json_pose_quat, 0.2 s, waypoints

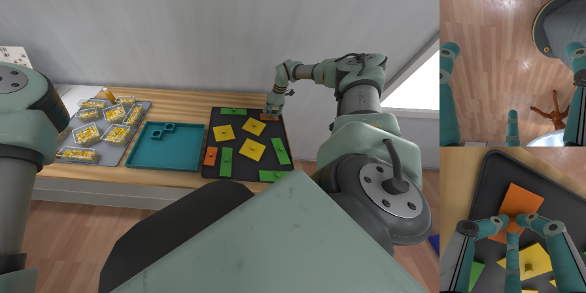R 466 -594 27, 0 0 -100, -76 65 0, 10, tips 0 -14 146, 11 6 146, -11 6 146. L 300 378 274, 0 0 -100, 0 -100 0, 142, tips 0 82 147, 71 -41 147, -71 -41 147. Base. Head -31 54. Camera 88 -40 584, 50 -30 -81, -52 -85 0
{"right": {"position": [0.466, -0.594, 0.027], "rotation": [0.001, 0.420, -0.907, -0.002], "gripper": 0.010, "thumb": [0.000, -0.014, 0.146], "index": [0.011, 0.006, 0.146], "middle": [-0.011, 0.006, 0.146]}, "left": {"position": [0.300, 0.378, 0.274], "rotation": [0.000, -1.000, 0.000, 0.001], "gripper": 0.142, "thumb": [0.000, 0.082, 0.147], "index": [0.071, -0.041, 0.147], "middle": [-0.071, -0.041, 0.147]}, "base": [0.000, 0.000, 0.000], "head": [-0.546, 0.948]}

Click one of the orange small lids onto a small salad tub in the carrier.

{"right": {"position": [0.469, -0.593, 0.050], "rotation": [-0.001, 0.419, -0.908, -0.002], "gripper": 0.009, "thumb": [0.000, 0.006, 0.134], "index": [-0.014, -0.008, 0.128], "middle": [0.013, -0.008, 0.128]}, "left": {"position": [0.300, 0.379, 0.274], "rotation": [0.000, -1.000, 0.000, 0.000]}, "base": [0.000, 0.000, 0.001], "head": [-0.543, 0.948]}
